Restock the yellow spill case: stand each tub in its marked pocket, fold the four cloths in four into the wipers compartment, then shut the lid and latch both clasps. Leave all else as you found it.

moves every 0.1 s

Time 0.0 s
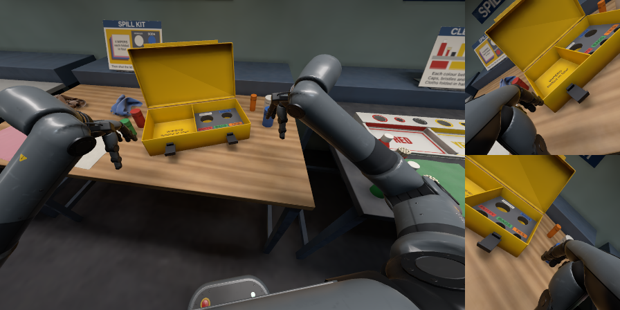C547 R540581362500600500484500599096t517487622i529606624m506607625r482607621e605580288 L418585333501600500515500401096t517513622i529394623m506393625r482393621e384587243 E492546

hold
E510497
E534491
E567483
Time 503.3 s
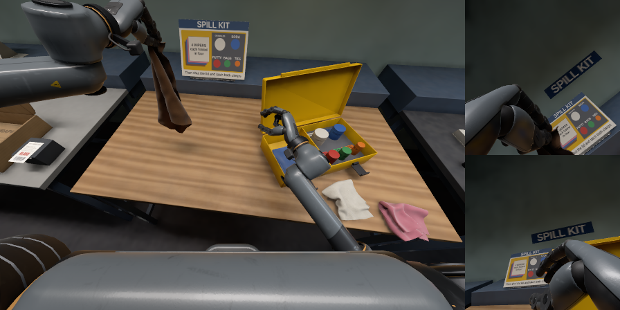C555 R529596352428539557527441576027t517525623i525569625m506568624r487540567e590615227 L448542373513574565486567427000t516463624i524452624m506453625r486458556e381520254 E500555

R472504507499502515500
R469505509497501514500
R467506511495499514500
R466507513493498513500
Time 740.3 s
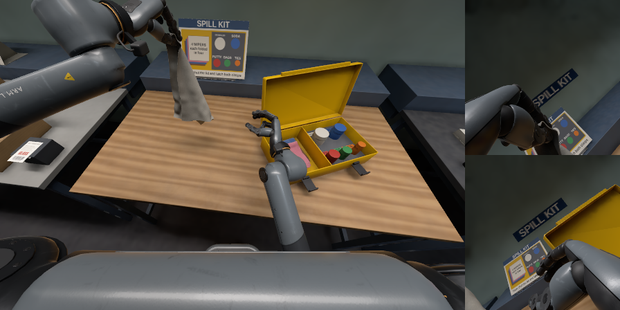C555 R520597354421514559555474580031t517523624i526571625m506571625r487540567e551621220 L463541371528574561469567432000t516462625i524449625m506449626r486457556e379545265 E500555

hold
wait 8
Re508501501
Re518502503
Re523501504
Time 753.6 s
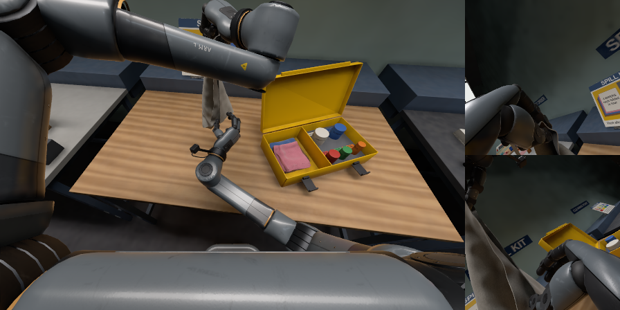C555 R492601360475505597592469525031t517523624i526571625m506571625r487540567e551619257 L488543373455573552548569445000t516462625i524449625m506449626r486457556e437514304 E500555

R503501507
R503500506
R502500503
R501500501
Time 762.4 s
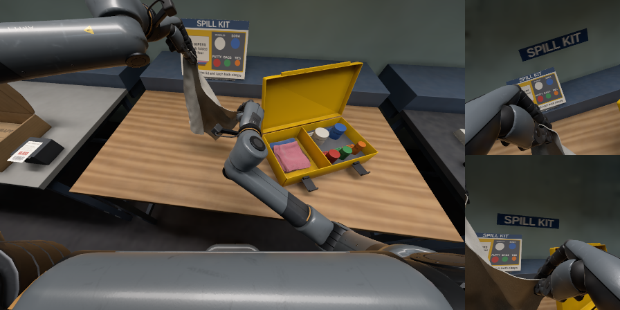C555 R508590355471564571553449568000t517542624i524555626m506553626r486543556e572617258 L470554376540589521501523403000t516462625i524449625m506450626r486457556e389522275 E500555

R502494497494497494500 L494513502496509495500
R502494496495497494500 L494514502496509495500
R502494496495497494500 L494514502496510494500
R502494496495497494500 L494514501496510494500
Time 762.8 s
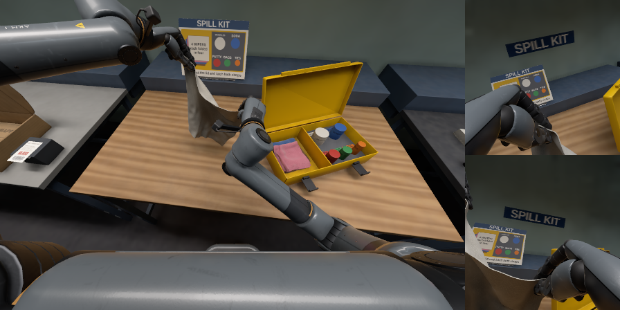C555 R509588353474572564545451574000t517542624i524555626m506553626r486543556e572616261 L467560376549586510489518402000t516463625i524449625m506450626r486457556e387523274 E500555

R501494497494497494500 L494514501496509494500
R501494496494497494500 L495514502496509495500
R502494496495497494500 L495514502496510495500
R502494496495497494500 L495514502495510494500e503509509
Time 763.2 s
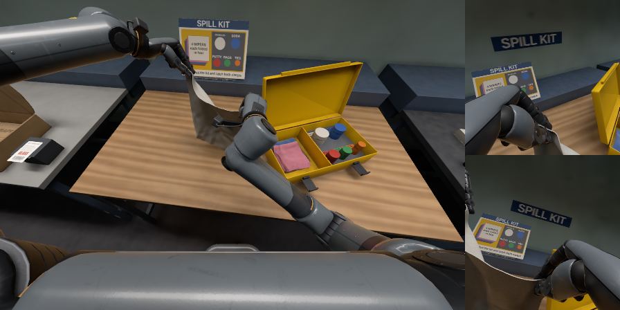C555 R510585351478579557537453580000t517542624i524555626m506553626r486543556e571615265 L465566377557582498477514404000t516463625i524449625m506450626r486457556e387527276 E500555

R502494497494497494500 L495513502496510494500
R501494497494497494500e499494512 L495513502496510494500
R501494496495497494500 L495514502496510494500
R501494496495497494500 L494514502496510494500
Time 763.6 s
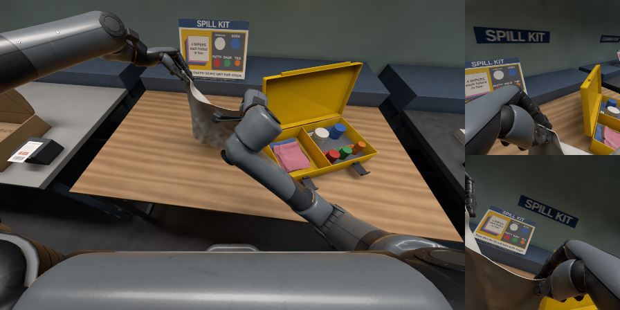C555 R510583349483585549529457585000t517542624i524555626m506553626r486543556e570613269 L463572378563576485465511407000t516463625i524449625m506450626r486457556e389533280 E500555

R502494496495497494500 L494514502496510494500
R501495496495497494500 L495513502496509494500
R501495497495497495500 L496513502497508495500
R501496498496498496500 L496511502497508496500
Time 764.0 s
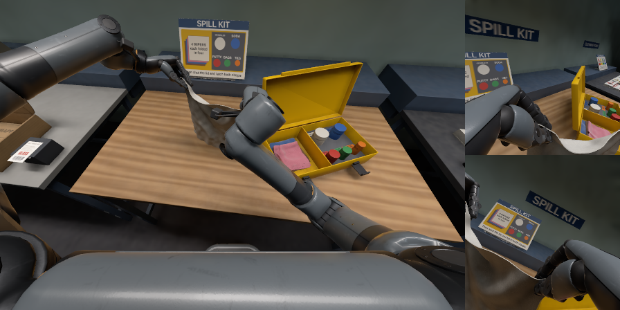C555 R511581347489590542521461590000t517542624i524555626m506553626r486543556e568611274 L461578378566570472453510412000t516463625i524449625m506450626r486457556e392541286 E500555

R501497498498499497500 L497508501498506497500
R501498499498499498500 L498505500498504498500
L499503500499502499500
hold
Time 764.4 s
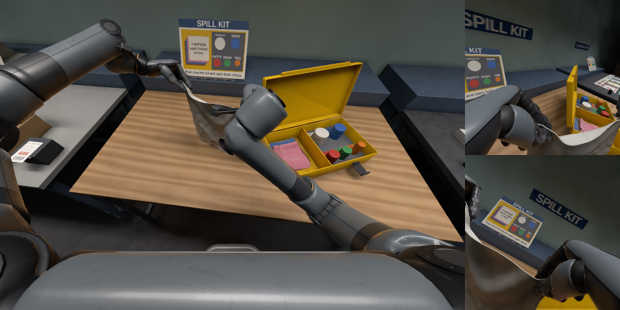C555 R511581347491592539519463591000t517542624i524555626m506553626r486543556e567610275 L460581378566567466448509415000t516463625i524449625m506450626r486457556e394544289 E500555

hold
hold
hold
hold
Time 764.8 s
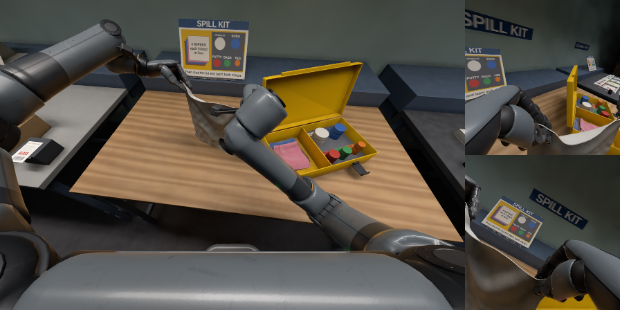C555 R511581347491592539519463591000t517542624i524555626m506553626r486543556e567610275 L460581378566567466448509415000t516463625i524449625m506450626r486457556e394544289 E500555

hold
R500500499
hold
hold
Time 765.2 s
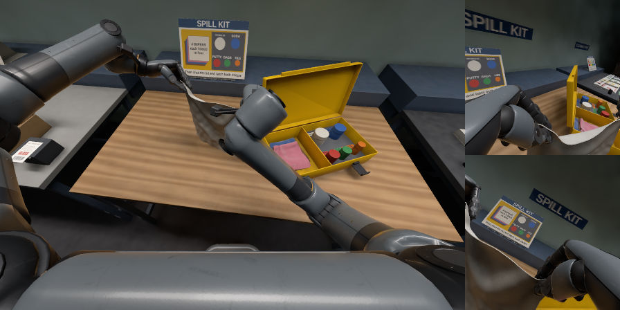C555 R511581347491592539519463591000t517542624i524555626m506553626r486543556e567610275 L460581378566567466448509415000t516463625i524449625m506450626r486457556e394544289 E500555

hold
hold
hold
hold
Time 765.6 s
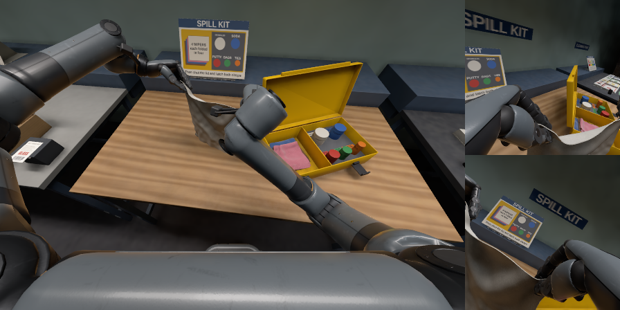C555 R511581347491592539519463591000t517542624i524555626m506553626r486543556e567610275 L460581378566567466448509415000t516463625i524449625m506450626r486457556e394544289 E500555

R500501500 L500500499
R500505499501499500500 L499504499501500500500
R500510498 L499510499
R499516497501499500500 L498516498502500500500e497513496
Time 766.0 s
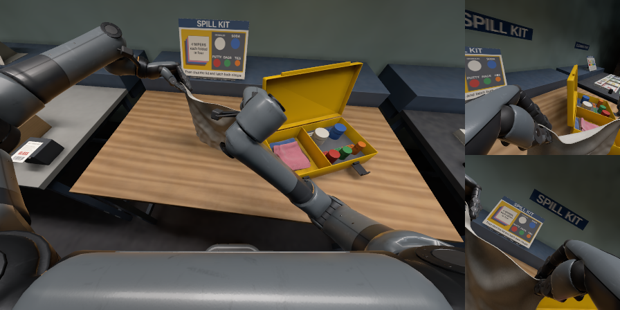C555 R511583346491591540518462591000t517542624i524555626m506553626r486543556e569611273 L459583378566567467448510415000t516463625i524449625m506450626r486457556e394545289 E500555

R499521496502498500500 L498521497503500500500e495519494
R498524494502498500500 L496524495504500500500
R496524491501498500500 L495523492504500499500
R493520487501498500500e510504484 L492519488503499499500
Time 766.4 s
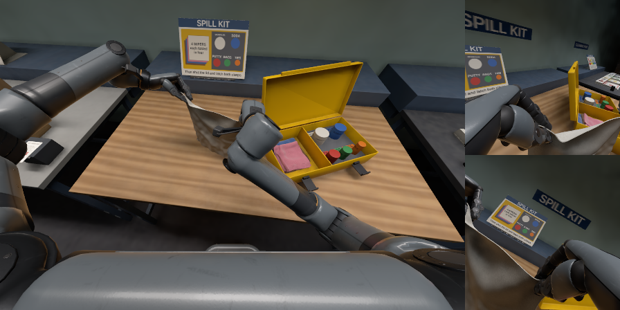C555 R510592344490590542516460590000t517542624i524555626m506553626r486543556e573614265 L458592376567569471448514416000t516463625i524449625m506450626r486457556e392552285 E500555

R491516483 L490516483502500499500
R489514481500499500500 L488514481502500499500
R488514481500498500500 L488515480503500498500e487511480
R488514482 L488514481e488512479
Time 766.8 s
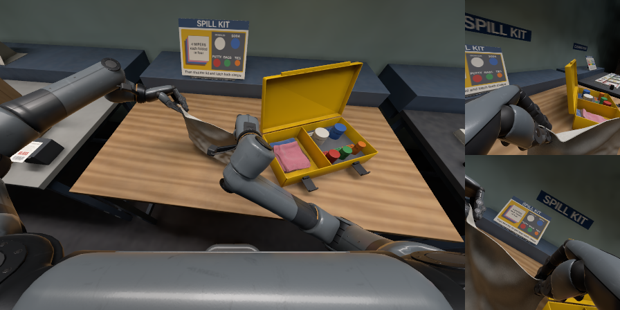C555 R506599337489590542513459590000t517542624i524555626m506553626r486543556e575616260 L453599369568568474449519416000t516463625i524449625m506450626r486457556e386555278 E500555

R489515482499499500500 L488515482502500499500e490511481
R489515482498499500500 L489515482502500499500e491508482
R490516482497499500500 L489516482e492507483
R490516483 L490516483501501499500e494509485
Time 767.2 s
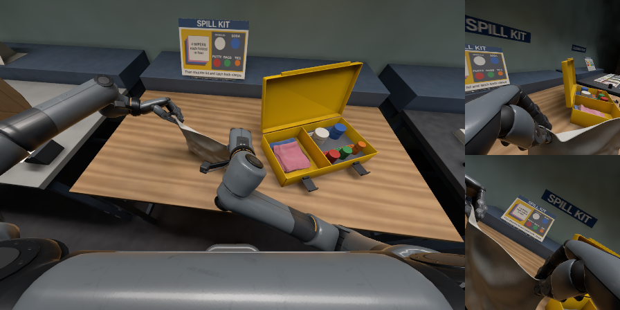C555 R501605330488591541512461591000t517542624i524555626m506553626r486543556e575618255 L449605362569568476449521416000t516463625i524449625m506450626r486457556e382559270 E500555

R489517483497500500500 L490517483e495511485
R490517484497500500500 L490517483501500500500e495510485
R490517484497500499500 L489517484e495508484
R490517484497500499500 L490517483501500500500e496510485
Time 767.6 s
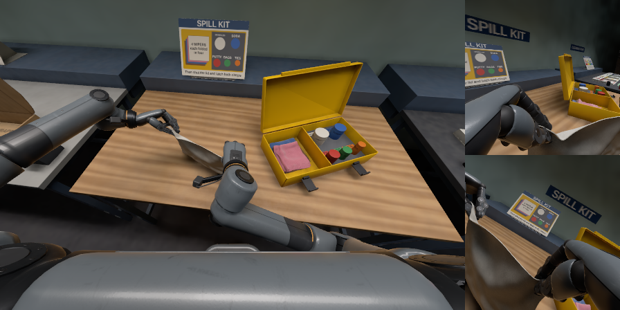C555 R496613321489592537512465593000t517542624i524555626m506553626r486543556e574619251 L444613353569569477449523417000t516463625i524449625m506450626r486457556e380563263 E500555

R490517484497500500500 L490517483
R490517483497500500500 L490517483501500500500e497509485
R489517483497499500500 L490517484e498511485
R489517484497499500500 L490517483501500500500
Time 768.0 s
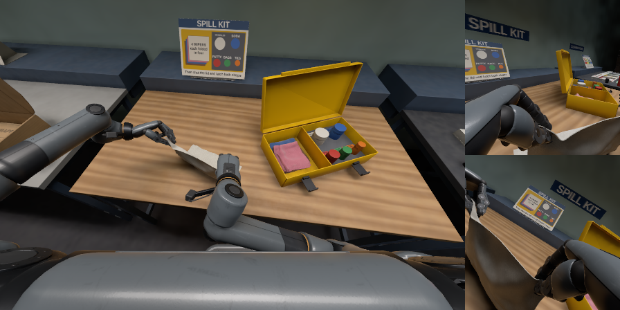C555 R492621314489594533512468594000t517542624i524555626m506553626r486543556e572620247 L439621346569569478449524417000t516463625i524449625m506450626r486457556e378567256 E500555

R490517484497500500500 L490517484e498508484
R490517484497500500500 L490517484501500500500e499511484
R490517484497500500500 L490518483
R490516484497500500500 L490516484501500500500
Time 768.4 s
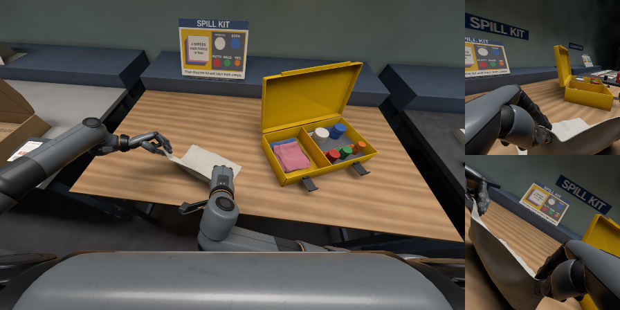C555 R488627308489595529511472595000t517543624i524555626m506553626r486543556e571621243 L435627340569569479449525417000t516463625i524449625m506450626r486457556e378570249 E500555

R491515485497500500500 L491515486e500507487
R493512489 L493512489e501509489
R496508493498500500500 L495508492e502509491
R498504496 L498504496501500500500e501505495
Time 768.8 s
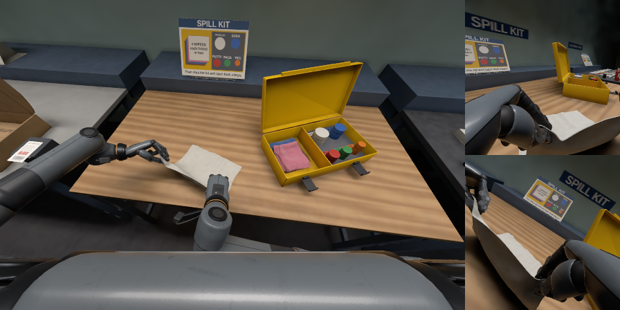C555 R484634302489596526512475596000t517543624i524555626m506553626r486543556e569622241 L432634334569569479450526418000t516463625i524449625m506450626r486457556e378574245 E500555

hold
hold
hold
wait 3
R503499505499500500500 L502499504499500501500
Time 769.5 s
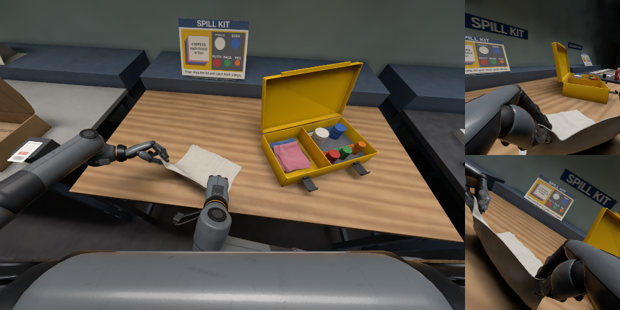C555 R484634302489596525512476596000t517543624i524555626m506553626r486543556e569622241 L432634334569570480450526418000t516463625i524449625m506450626r486457556e378574244 E500555

R505498510497500501500 L504498509498500502500
R508496517495500501500 L507496515496500503500
R511495522493501501500e499499510 L509495520495500505500
R512495525492501501500 L511495523495500506500
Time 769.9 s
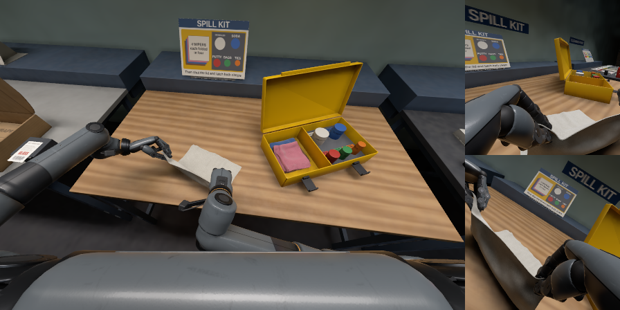C555 R487633308488598518512483598000t517543624i524555626m506553626r486543556e569621243 L434633339566571476448520417000t516463625i524449625m506450626r486457556e379573250 E500555

R512495525492501501500 L511496523494499506500
R512498525492501501500 L511499523494499506500
R512501525493501501500 L511502523494499506500
R512506525492501501500 L511507522494500506500
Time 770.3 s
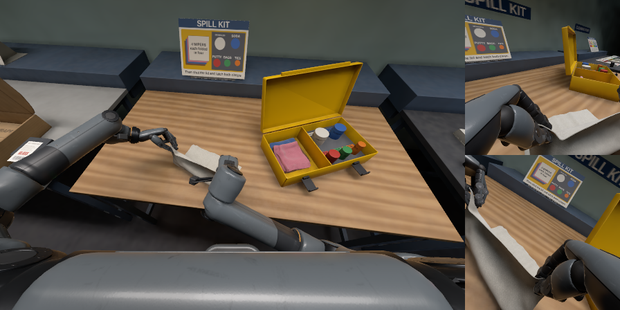C555 R492632319487599507514495599000t517543624i524555626m506553626r486543556e567621247 L439632349560574470448507415000t516463625i524449625m506450626r486457556e382574261 E500555

R511511524492501501500 L510511521494500506500
R510514523492502501500e500497512 L510513520495500506500
R510515521493502501500e505496516 L509514519495500506500
R511516520493502501500e505496515 L509516517494499506500
